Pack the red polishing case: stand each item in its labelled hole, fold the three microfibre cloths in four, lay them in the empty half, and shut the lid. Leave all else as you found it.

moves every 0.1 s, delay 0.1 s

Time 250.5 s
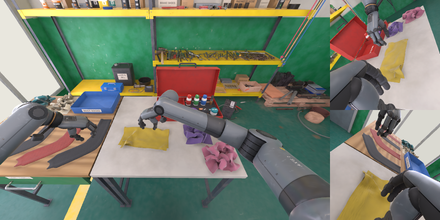C542 R474636361499600500402499518042t517518624i526577625m506577625r487540567e568588305 L405625338500600500419500441028t517476623i526431624m506431624r487460566e378586238 E500542

R489524505501494502500m500501500
R489524504501494502500
R490525504501494501500
R491525504500495501500
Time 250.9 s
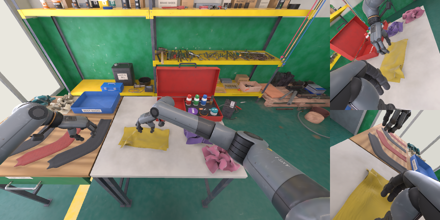C542 R469647363497600500400497509045t517516624i526577625m506578624r487540567e560590305 L405625338500600500419500441028t517476623i526431624m506431624r487460566e378586238 E500542

R495523502
R498521501
R500515500501500500500
R500508499
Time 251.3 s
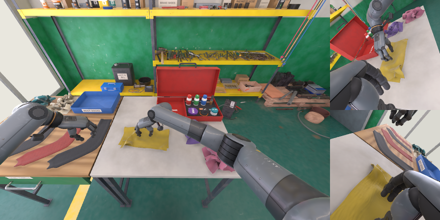C542 R466657364497600500400497505045t517516624i526577625m506578624r487540567e554593304 L405625338500600500419500441028t517476623i526431624m506431624r487460566e379586238 E500542

R501503500
R500501500
hold
hold
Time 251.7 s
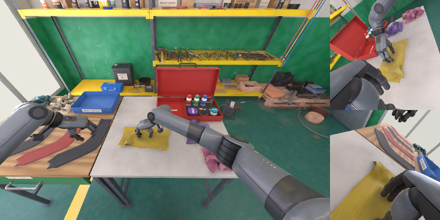C542 R466658364497600500400497505045t517516624i526577625m506578624r487540567e554593304 L405625338500600500419500441028t517476623i526431624m506431624r487460566e378586238 E500542

R500500500
R500501500500500499500
R500502500
R500502500500500499500
hold
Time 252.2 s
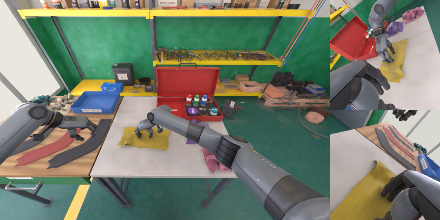C542 R467659364498600500400498505045t517516623i526577625m506578624r487540567e553593304 L405625338500600500419500441028t517476623i526431624m506431624r487460566e378586238 E500542

hold
R500501500
hold
R500502500t499500500
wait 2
Rt500503500i500497500m500497500
Rt500505500i500495500m500495500
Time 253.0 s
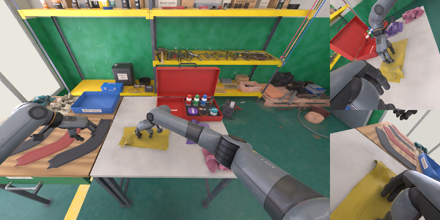C542 R466659364498600500400498505043t517516623i526576625m506576624r487540567e553593304 L405625338500600500419500441028t517476623i526431624m506431624r487460566e378586239 E500542

hold
Rt500505500i500495500m500495500
Ri500495500m500495500
Rt500505500m500495500
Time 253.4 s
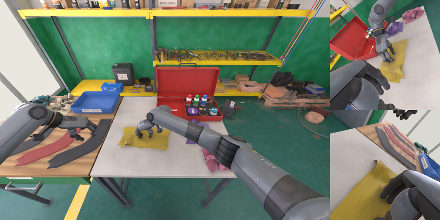C542 R466659364499600500400499505035t517519624i526570625m506571624r487540567e553593304 L405625338500600500419500441028t517476623i526431624m506431624r487460566e378586239 E500542

Rt500505500i500495500m500495500
Rt500505500i500495500m500495500
Rt500506500i500495500m500495500
Rt500506500i500495500m500495500
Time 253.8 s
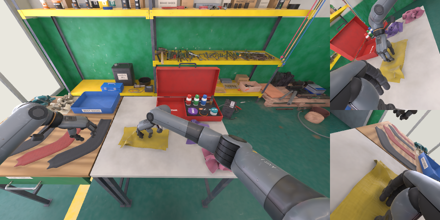C542 R466659364499600500400499505026t516521624i525564625m506564624r487540567e553593304 L405625338500600500419500441028t517476623i526431624m506431624r487460566e378586239 E500542

Rt500507500i500495500m500495500
Rt500507500i500495500m500495500
Rt501508499i500495500m500495500
Rt501508499i500495500m500495500
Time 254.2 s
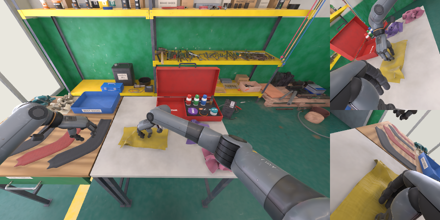C542 R466659364499600500400499505014t516527624i525558625m506558625r487540567e553593304 L405625338500600500419500441028t517476623i526431624m506431624r487460566e378586239 E500542

Rt501508499i500495500m500495500
Ri499494500m500495500
Rt500506500i499494500m500495500
Rt500506500i499493499m500495500
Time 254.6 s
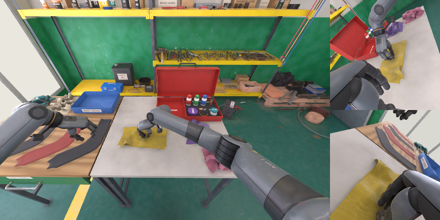C542 R466659364498600500400498505003t517532624i524552626m506551625r487540567e553593304 L405625338500600500419500441028t517476623i526431624m506431624r487460566e378586239 E500542

Rt500507500m500495500
Rt500508500
Rt500508500
Rt501509499
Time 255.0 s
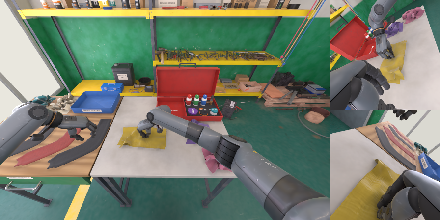C542 R466659364498600500400498505000t516537625i524549624m506548625r487540567e553593304 L405625338500600500419500441028t517476623i526431624m506431624r487460566e378586239 E500542

Rt501512497i500497499m500497498
Rt503525490i499490496m500491494r500500498
Rt505536482i499483492m500485490r500500497
Rt506537480i498481491m500483489r500500497
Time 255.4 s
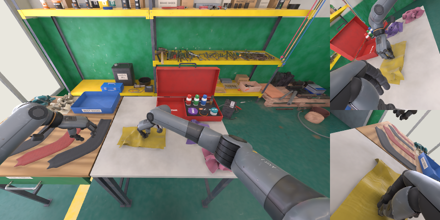C542 R466659364498600500400498505000t516542624i524549625m506547624r487540565e553593304 L405625338500600500419500441028t517476623i526431624m506431624r487460566e378586239 E500542

Rr500500497
Rr500500497
Rr500500497
Rr500500497
Rr500500497
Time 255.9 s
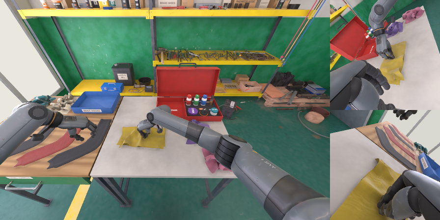C542 R466659364498600500400498505000t516543624i524549624m506546624r487540560e553593304 L405625338500600500419500441028t517476623i526431624m506431624r487460566e378586239 E500542

hold
Rr500501498
hold
Rr500501499
Rr500501499
Rr500501499
Rr500501499
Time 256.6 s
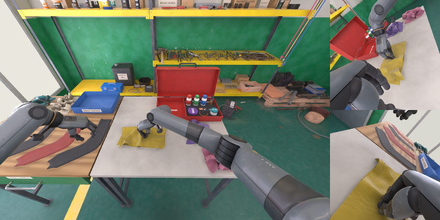C542 R466659364498600500400498505000t515543624i524549624m506546624r486543556e553593304 L405625338500600500419500441028t517476623i526431624m506431624r487460566e378586239 E500542

hold
Rr500501500
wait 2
R500500500
R500497500
R500492500499499499500
R500489500
R500490499500499499500
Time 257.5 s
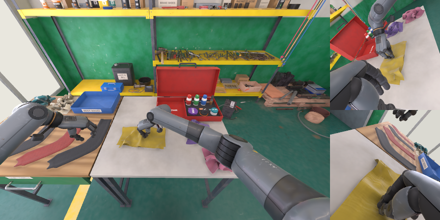C542 R466657364499600500400499504000t515543624i524549624m506546624r486543556e553592304 L405625338500600500419500441028t517476623i526431624m506431624r487460566e378586238 E500542

R500494500500499499500
R500497500t501500500i500501500m500505501r500499501
Ri500502500r500498504
R500500500t501500500r500498506
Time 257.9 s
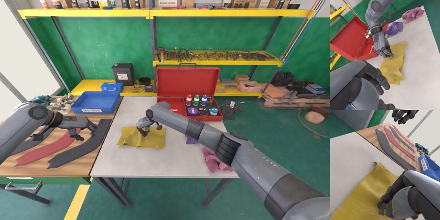C542 R466655364500600500400500503000t516542624i524551625m506550625r487542558e553591305 L405625338500600500419500441028t517476623i526431624m506431624r487460566e378586238 E500542

Rt501503499i500499499m500500499r500499506
Rt501508497i500496498m500498498r500500502
Rt501500499i500503500m500505500r500500501
Rt500480502i501515502m500521503r500500502
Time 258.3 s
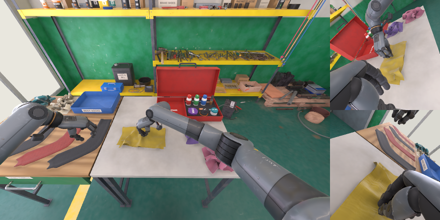C542 R466655364500600499400500504000t516543623i524552625m506550624r487541563e553591305 L405625338500600500419500441028t517476623i526431624m506431624r487460566e378586239 E500542

Rt500465501i503533501m500532502r500499504
Rt500464500i503534500m500532500
Rm500521498
Ri501509498m500511498
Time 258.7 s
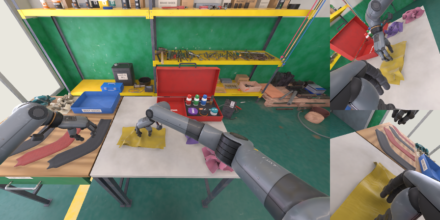C542 R466655364500600500400500503065t517506624i527588626m506587625r487540567e553591305 L405625338500600500419500441028t517476623i526431624m506431624r487460566e378586238 E500542

Rm500504499
hold
R499500500
R498499500
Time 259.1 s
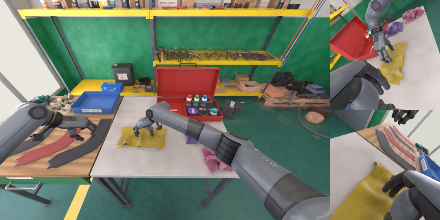C542 R466655364500600499400500504071t516502624i528590624m506591624r487540567e553591305 L405625338500600500419500441028t517476623i526431624m506431624r487460566e378586238 E500542

R497499501
R497499501
R497500500
R497500500
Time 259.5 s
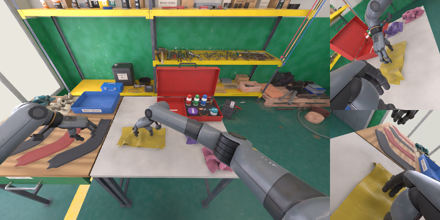C542 R465654364500600499400500503072t516502624i528591624m506591624r487540567e552590305 L405625338500600500419500441028t517476623i526431624m506431624r487460566e378586238 E500542

hold
R498499501
R497499501
R496499500
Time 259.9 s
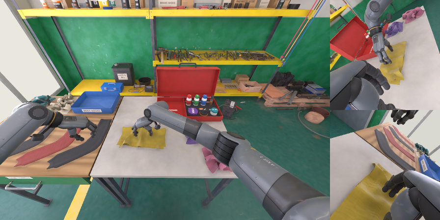C542 R464654364500600500400500503072t516502624i528591624m506591624r487540567e550590305 L405625338500600500419500441028t517476623i526431624m506431624r487460566e378586238 E500542

R497500500
R498500500501500500500
R499499500
hold
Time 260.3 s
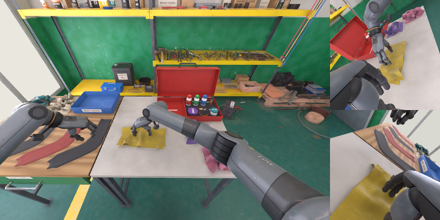C542 R463654364500600500400500503072t516502624i528591624m506591624r487540567e549590305 L405625338500600500419500441028t517476623i526431624m506431624r487460566e378586238 E500542

R500500501
hold
hold
hold
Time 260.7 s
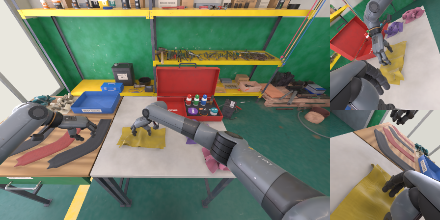C542 R463654365500600500400500503072t516502624i528591624m506591624r487540567e549590305 L405625338500600500419500441028t517476623i526431624m506431624r487460566e378586238 E500542

R500501499
R500503499
R500506500e499498501
R500508500
R500508501
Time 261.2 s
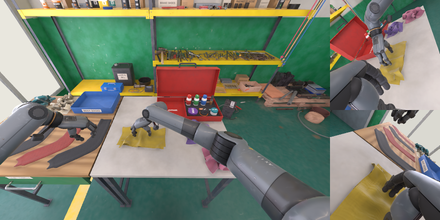C542 R462656364500600500400500503072t516502624i528591624m506591624r487540567e548589305 L405625338500600500419500441028t517476623i526431624m506431624r487460566e378586239 E500542

R500509500
R500506499
R500504499
hold
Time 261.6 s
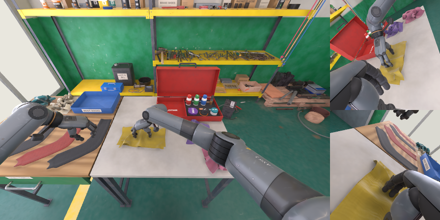C542 R462659364500600500400500503072t516502624i528591624m506591624r487540567e547590305 L405625338500600500419500441028t517476623i526431624m506431624r487460566e378586239 E500542

hold
Rt500502500i500496501m500497501
Rt500507500i499494501m500491501
Rt500511500i500495500m500490500
Rm500495500
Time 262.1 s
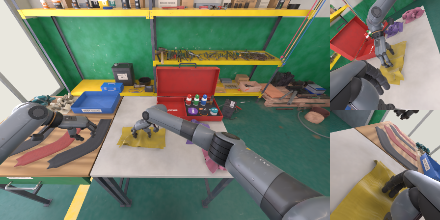C542 R462659364500600500400500503064t516506624i527587625m506586625r487540567e547590305 L405625338500600500419500441028t517476623i526431624m506431624r487460566e378586239 E500542

Rt500503500i500497500m500496500
Rt501503500i500495500
hold
Rt501512499i500494500m500494499r500500499
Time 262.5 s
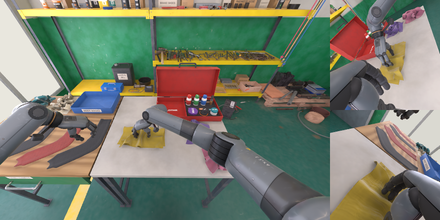C542 R462659364500600500400500503054t517511624i527583625m506581625r487540567e547590305 L405625338500600500419500441028t517476623i526431624m506431624r487460566e378586239 E500542

Rt502526496i499488499m500487497r500500497
Rt502530493i499486498m500485496
Rt501518496i499488498m500489498r500500497
Rt500503500m500494500r500500497
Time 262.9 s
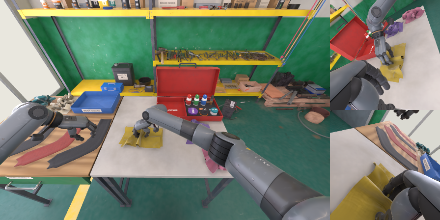C542 R462659364500600500400500503012t518539619i526569623m506566621r487540564e547590305 L405625338500600500419500441028t517476623i526431624m506431624r487460566e378586239 E500542

Rt499494503i500498500m500498502r500500497
Rt499493503i500500501r500500497
Rt499494502i500500501r500500497
Rm500500501r500501498
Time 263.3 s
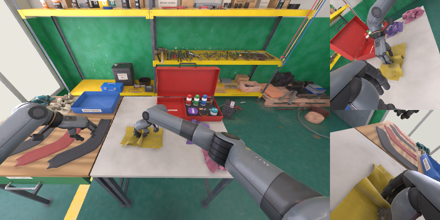C542 R462659364500600500400500503015t517533622i525567624m506564623r487540560e547590305 L405625338500600500419500441028t517476623i526431624m506431624r487460566e378586239 E500542

Rt500497501r500502500
Rt500497501r500501502
Rm500500501r500500503
Rr500499503
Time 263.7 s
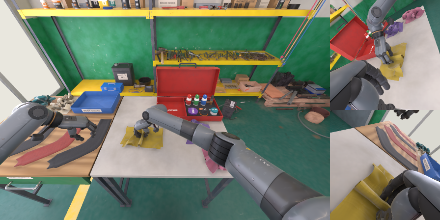C542 R462659364500600500400500503018t517530623i525567624m506564624r487541560e547590305 L405625338500600500419500441028t517476623i526431624m506431624r487460566e378586239 E500542

Rt500505499i500497500m500497500
Rt502517495i499491498m500492497
Rt503528489i499485496m500486494r500501498
Rt503527488i499485495m500486494r500500497
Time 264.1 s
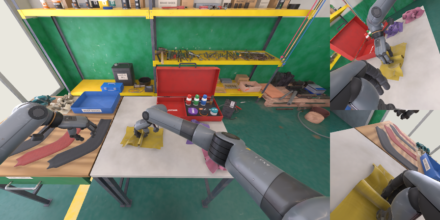C542 R462659364500600500400500503000t518543619i525559623m506557622r487541562e547590305 L405625338500600500419500441028t517476623i526431624m506431624r487460566e378586239 E500542

Ri499488496m500489495r500500497
Rt503520490m500489495r500501497
Rt503521490i499486495m500488495r500501498
Rr500501498
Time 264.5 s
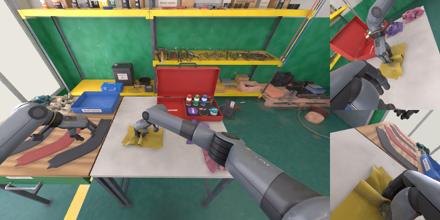C542 R462659364500600500400500503000t518544619i525559623m506555622r487542558e547590305 L405625338500600500419500441028t517476623i526431624m506431624r487460566e378586239 E500542

Rt503522489i499485495m500487495r500501498
Ri499484495m500487494
Rt503523488i499484494
Ri499483493m500487493
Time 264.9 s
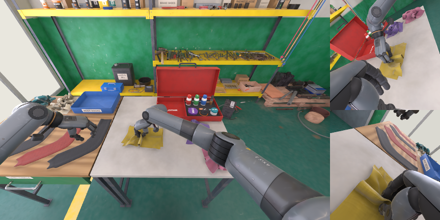C542 R462659365500600500400500503000t518544620i525558624m506554623r486543556e547590305 L405625338500600500419500441028t517476623i526431624m506431624r487460566e378586239 E500542

Rt503525487m500486493
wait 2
R502501501
R502499501
R501495500
R500491500
R500488500
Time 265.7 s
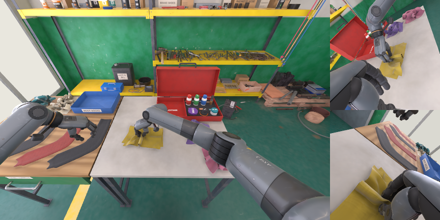C542 R463657364500600500400500504000t518544620i525558624m506554623r486543556e548590305 L405625338500600500419500441028t517476623i526431624m506431624r487460566e378586238 E500542

R500486500
R501486500499500500500
R500486500
R500486500
